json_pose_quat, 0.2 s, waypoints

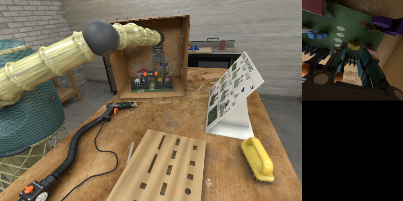R 786 287 118, 0 0 -100, 99 -14 -1, 36. Base. Camera 706 -678 479, 0 86 -51, 100 -5 -8
{"arm": {"position": [0.786, 0.287, 0.118], "rotation": [0.002, -0.754, -0.656, 0.001], "gripper": 0.036}, "base": [0.000, 0.000, 0.000]}

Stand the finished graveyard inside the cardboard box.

{"arm": {"position": [0.794, 0.286, 0.120], "rotation": [0.003, -0.754, -0.656, 0.003], "gripper": 0.024}}
